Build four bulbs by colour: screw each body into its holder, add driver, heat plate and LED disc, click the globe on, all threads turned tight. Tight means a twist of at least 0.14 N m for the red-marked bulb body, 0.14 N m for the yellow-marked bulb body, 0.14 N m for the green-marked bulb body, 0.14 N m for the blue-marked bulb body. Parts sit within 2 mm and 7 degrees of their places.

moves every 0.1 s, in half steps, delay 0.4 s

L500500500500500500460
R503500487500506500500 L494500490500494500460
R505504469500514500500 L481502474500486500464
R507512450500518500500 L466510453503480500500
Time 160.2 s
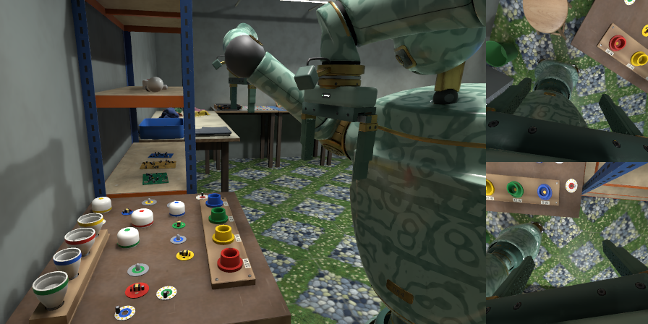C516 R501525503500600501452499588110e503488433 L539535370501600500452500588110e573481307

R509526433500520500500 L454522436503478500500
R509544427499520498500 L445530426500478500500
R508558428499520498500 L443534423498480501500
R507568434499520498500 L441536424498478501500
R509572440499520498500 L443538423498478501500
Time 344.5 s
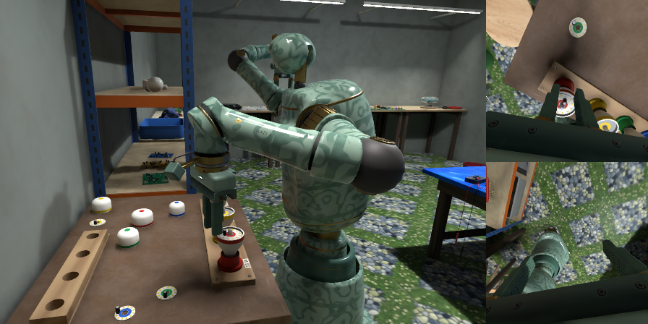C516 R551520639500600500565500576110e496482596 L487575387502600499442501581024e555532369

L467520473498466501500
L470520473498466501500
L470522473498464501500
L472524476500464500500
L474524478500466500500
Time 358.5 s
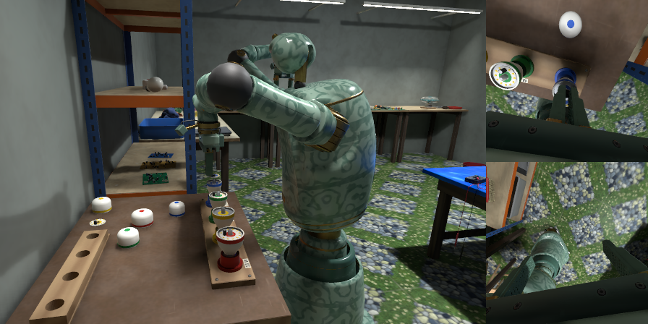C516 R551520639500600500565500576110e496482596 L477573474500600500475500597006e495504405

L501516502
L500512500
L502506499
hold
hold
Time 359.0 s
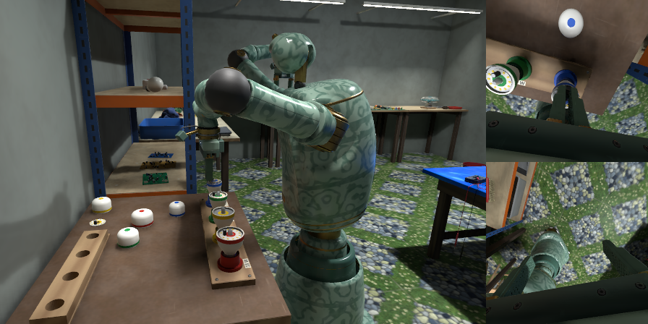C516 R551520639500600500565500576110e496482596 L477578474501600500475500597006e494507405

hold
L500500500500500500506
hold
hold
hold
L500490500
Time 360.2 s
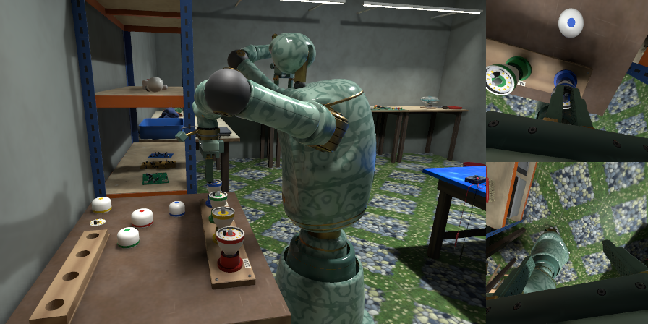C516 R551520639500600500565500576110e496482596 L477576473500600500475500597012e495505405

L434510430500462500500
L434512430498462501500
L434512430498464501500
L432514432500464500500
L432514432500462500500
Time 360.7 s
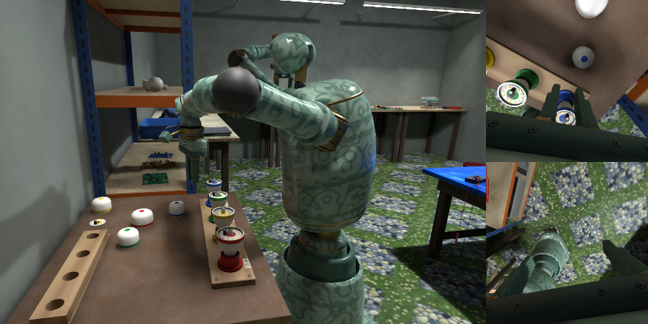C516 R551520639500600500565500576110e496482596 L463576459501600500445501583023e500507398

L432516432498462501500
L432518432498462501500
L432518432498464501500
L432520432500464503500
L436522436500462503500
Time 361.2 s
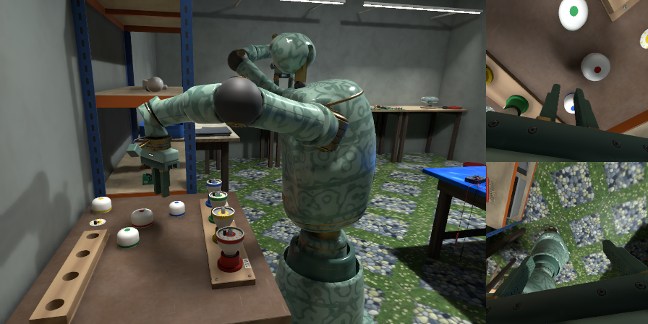C516 R551520639500600500565500576110e496482596 L442580439502600500417502556023e499512397

L441524440498462501500
L449524449498464501500
L461522463498464501500
L475516477497472503500
L489508493498486501500
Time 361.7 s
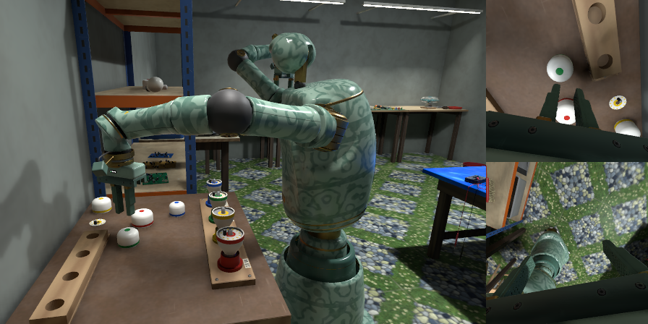C516 R551520638500600500565500576110e496482596 L426586422502600501404502527023e493518403

hold
hold
hold
B501497500
B505488500
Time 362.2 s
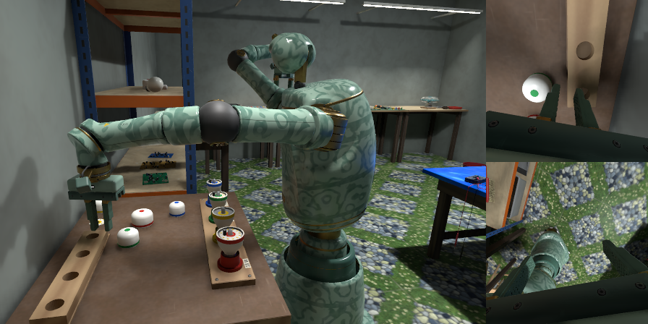C516 R551520639500600500565500576110e496482596 L419590415502600500400502503023e489522407

B511476500
B515466500
L498498504 B518458500
B519456500
B518458500
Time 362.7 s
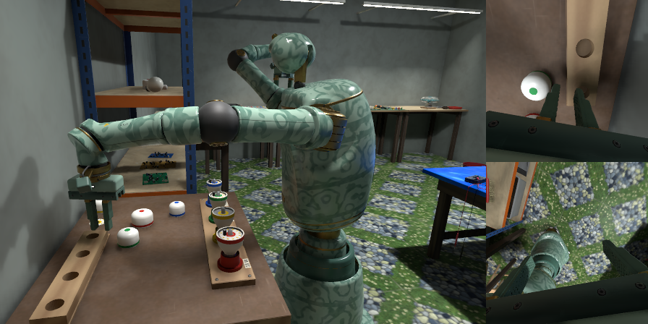C516 R549519643500600500565500576110e493482601 L417590419501600500400501504023e487522412

B516464500
B512473500
B507485500
hold
hold
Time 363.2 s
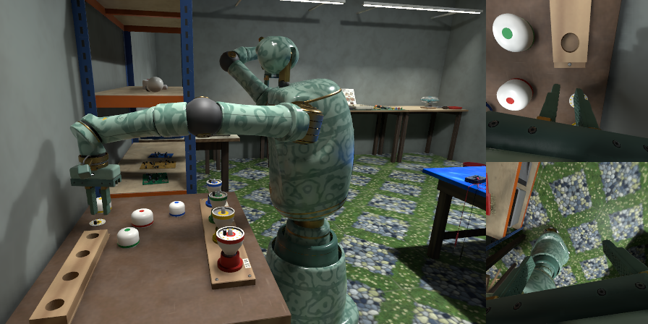C516 R539520664500600500565500576110e482482623 L407590440502600500400502504023e476522434

hold
hold
hold
hold
hold
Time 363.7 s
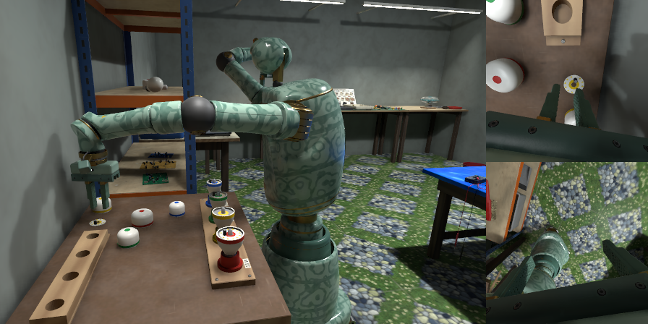C516 R536520669500600500565500576110e481482626 L404590445502600500400502504023e474522438

L492496496
L482494491
L482506491
L486520493
L492516496
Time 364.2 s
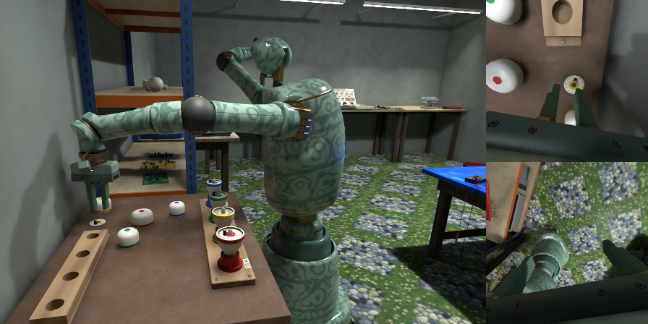C516 R536520669500600500565500576110e481482627 L403590445502600500400502504023e473523438

hold
hold
hold
L500510500500498503500
L500524500500496503500
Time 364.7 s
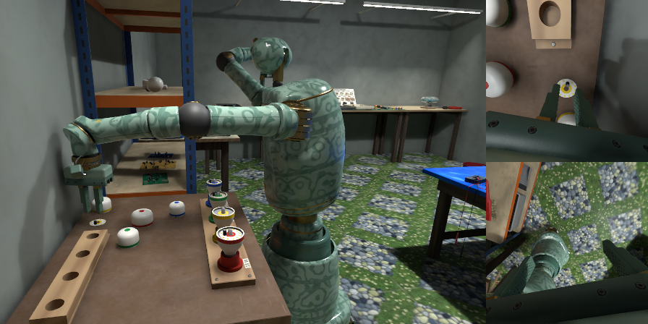C516 R536520669500600500565500576110e481482627 L400593444502600500400502504023e471526443

L500532500500496500500
L500532500
L500524500
L503518500
hold
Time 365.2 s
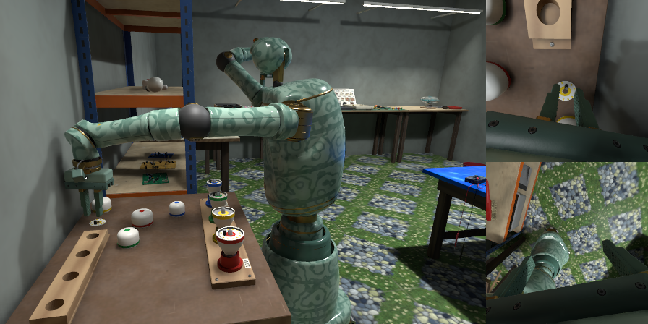C516 R536520669500600500565500576110e481482627 L400597444501600500400501502023e471529443

L500502500
hold
L501498502500500500483
hold
L502498499
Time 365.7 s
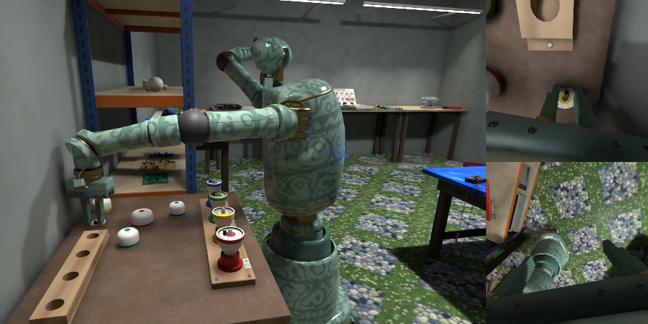C516 R536520669500600500565500576110e481482627 L400601444501600500400501502023e470531444

hold
L506492498
L513476497
L529462494500508500500
L551456486500522500500
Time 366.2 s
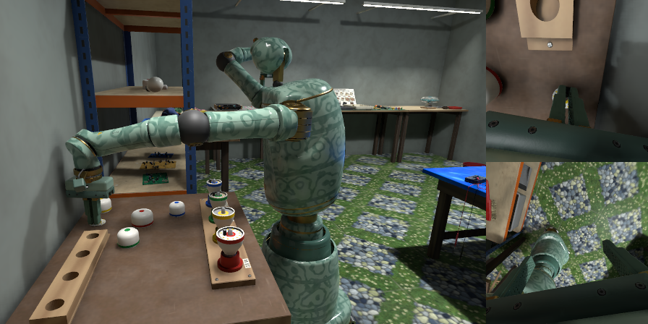C516 R536520669500600500565500576110e481482627 L400601444501600500400501502006e470531443

L568454482500532500500e559454424
L580456480500534500500e569458424
L584462479500534500500
L587466476502536499500
L587466476500536497500
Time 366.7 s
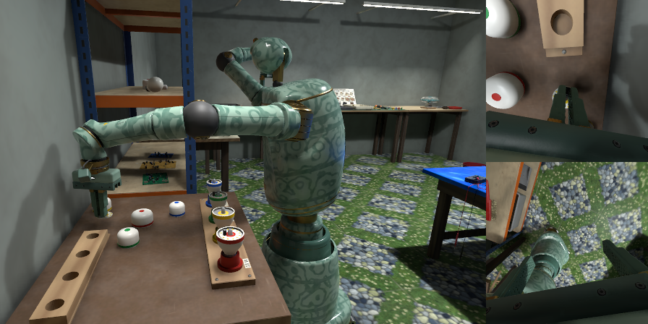C516 R536520669500600500565500576110e481482626 L410592441501600499401501515006e480522430

L590468477500536497500
L589472478500536497500
L590474477500536497500
L590476477500534497500
L590476477502534499500
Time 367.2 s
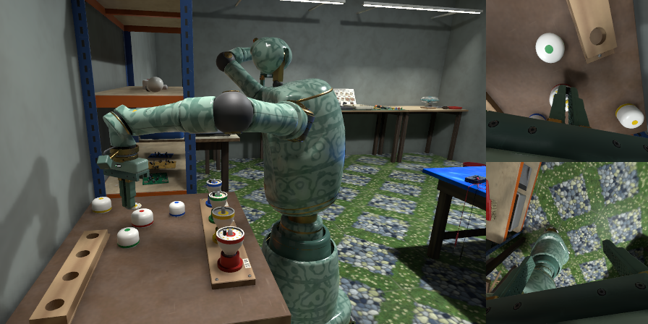C516 R536520669500600500565500576110e481482627 L433582435500600499411500546006e501518412

L590478477500536500500
L592480475499536498500
L592482475500536497500
L590484477500536497500
L587488476500536497500
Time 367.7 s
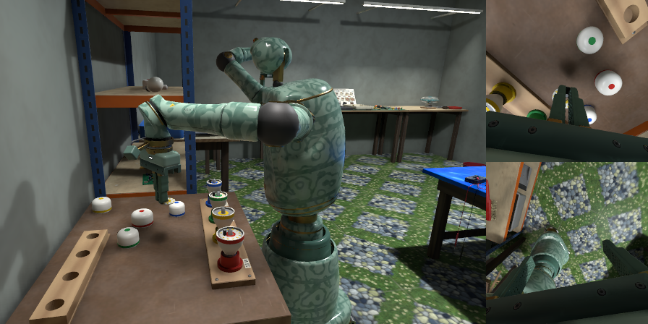C516 R536520669500600500565500576110e481482626 L459575428499600500434500575006e524523402

L583494477500534497500
L571500482499534498500e557544509
L554506486499536498500
L534506490499528498500
L516502494500512497500
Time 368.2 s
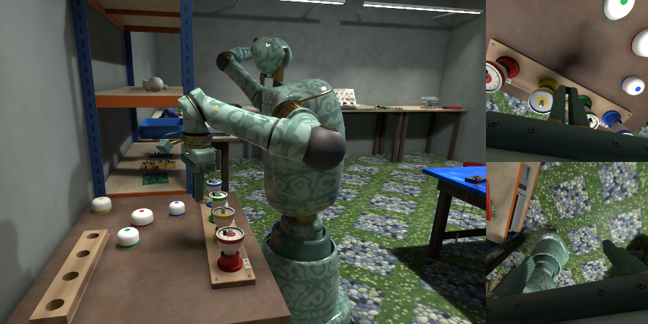C516 R536520669500600500565500576110e481482627 L482572422500600500461499592006e547535400

L504500499500504497500
hold
L500500500
L502504499
L502512499
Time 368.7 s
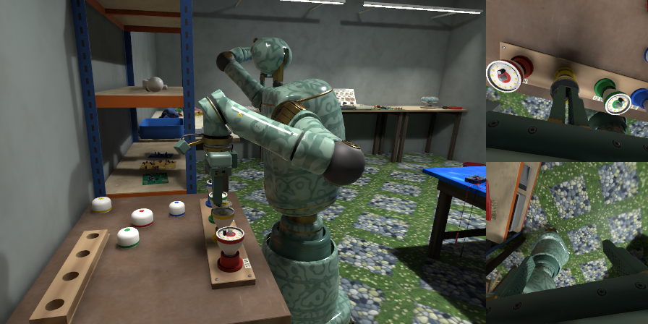C516 R536520669500600500565500576110e481482627 L488573420501600500477500597006e554541402

L502518499
L500520500
L500518500
L501514502
L501508502
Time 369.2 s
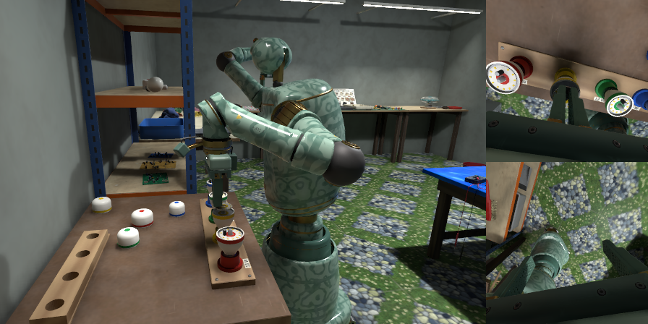C516 R536520669500600500565500576110e481482626 L488576420501600500477500597006e554542402

hold
hold
L502502499500500500506
hold
hold
hold
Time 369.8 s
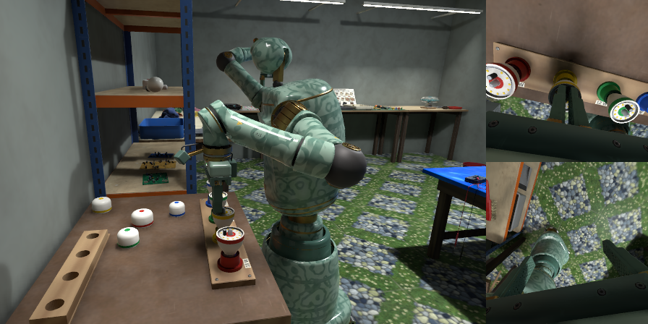C516 R536520669500600500565500576110e481482626 L488578420501600500477500597006e555543402

L501496502
L500484500
L497474503
L478478511
L456490522499500498540
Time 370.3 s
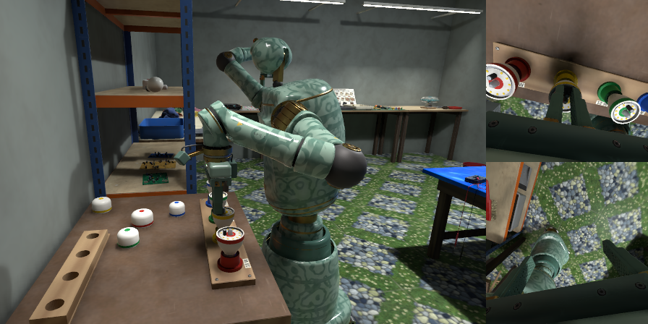C516 R536520669500600500565500576110e481482626 L488578420501600500477500597012e555543402

L435500531499500498540
L422508537500500500540
L414512541
L411516543500500503500e407446508
L411520543e406448516
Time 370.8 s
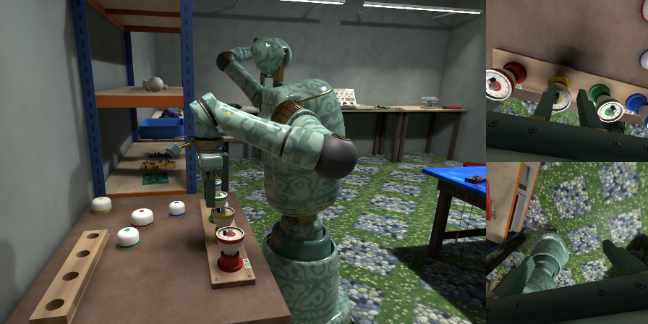C516 R536520669500600500565500576110e481482627 L477575425502600499477501597054e545535400

L411520543e407456523
L413522542e408466530
L413526542e412476538
L416526540
L425526535
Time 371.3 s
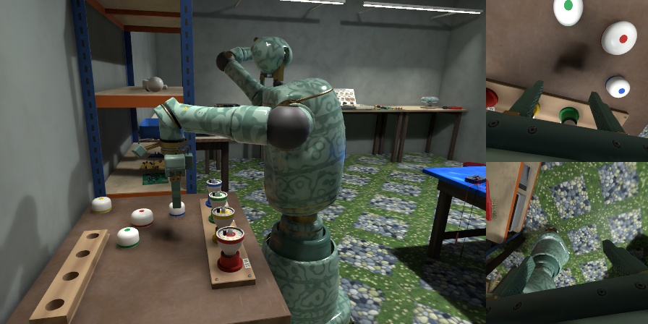C516 R536520669500600500565500576110e480482627 L456580436502600499477501597073e519521404

L442526528
L460524521
L479512510
L494502502
hold
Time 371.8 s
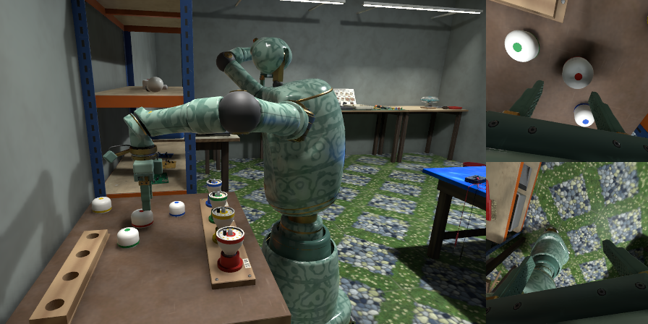C516 R536520669500600500565500576110e481482626 L435587446502600499477501597073e498518414

hold
L500510500
L502520499
L502528499
L502530499
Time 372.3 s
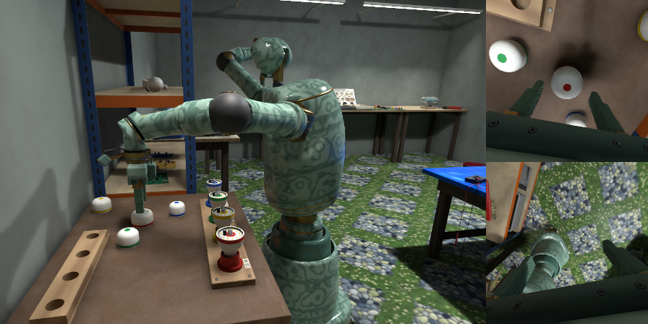C516 R536520669500600500565500576110e481482627 L432589447501600499477501597073e495518416

L500528500
L501526502
L501520502
L502514499
L500506500
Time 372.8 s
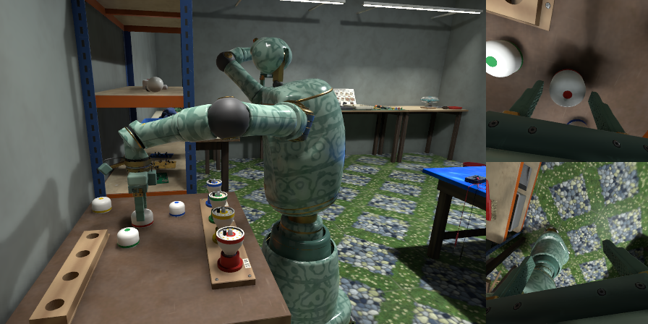C516 R536520669500600500565500576110e481482627 L432597447501600499477501597073e494522416

hold
hold
L502500499500500500477
hold
hold
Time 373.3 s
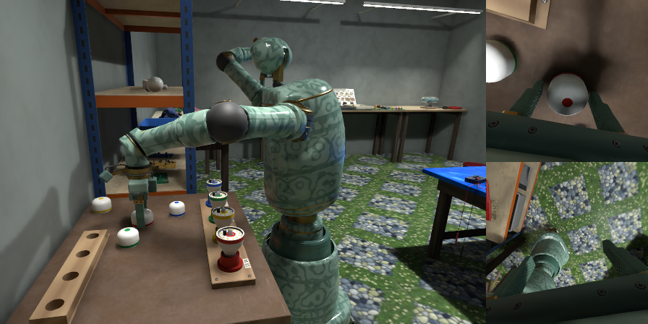C516 R536520669500600500565500576110e481482627 L432600447501600499477501597073e494523416

L500498500
L502496499
L508480494500500500493
L517462486
L534450469
L551448455
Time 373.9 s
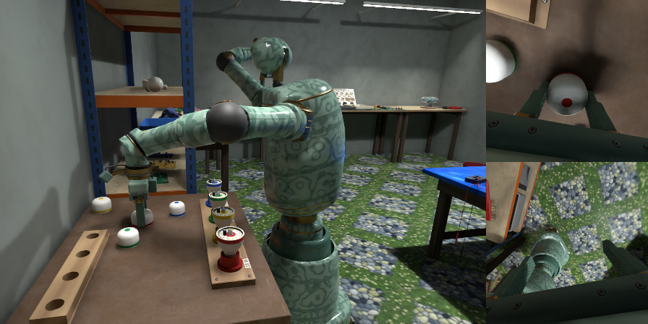C516 R536520669500600500565500576110e481482627 L432600447501600499477501597057e494523416

L562450443
L568454438
L569460436
L572464434
L571466432
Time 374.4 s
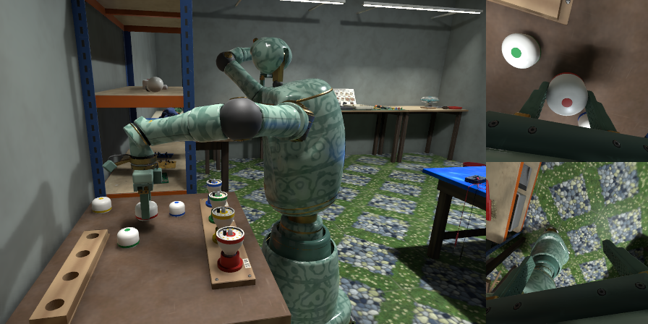C516 R536520669500600500565500576110e481482627 L443587437500600499477501597057e508520408

L573468431
L574470430500500497500
L575472431
L574474433
L574476430
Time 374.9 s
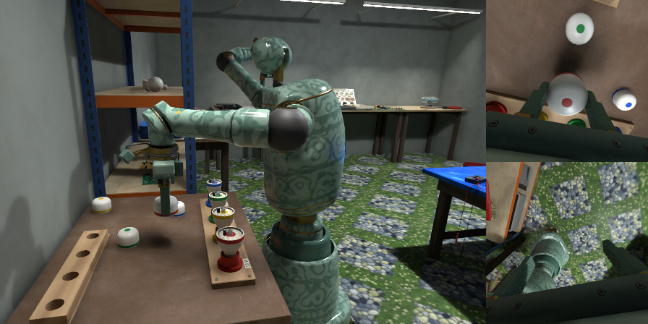C516 R536520669500600500565500576110e481482627 L461578419500600500477500597057e531527401

L571478432e553538507
L567484436e548526507
L554490449e542510506
L540496464e531502505
L522498479
